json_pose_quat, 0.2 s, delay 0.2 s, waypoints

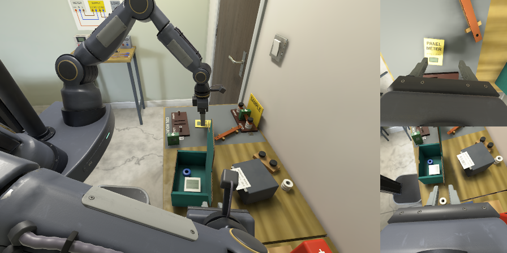R 573 -241 180, 0 67 -74, 100 0 0, 24. L 556 248 68, 7 0 -100, 3 -100 1, 78. Base. Camera 527 -431 579, -3 77 -64, 100 6 1
{"right": {"position": [0.573, -0.241, 0.180], "rotation": [0.254, -0.661, -0.660, -0.251], "gripper": 0.024}, "left": {"position": [0.556, 0.248, 0.068], "rotation": [0.002, 0.999, 0.014, 0.034], "gripper": 0.078}, "base": [0.000, 0.000, 0.000]}

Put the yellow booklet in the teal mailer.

{"right": {"position": [0.573, -0.242, 0.180]}, "left": {"position": [0.563, 0.281, 0.019], "rotation": [0.000, 0.999, 0.013, 0.036]}, "base": [0.000, 0.000, 0.001]}
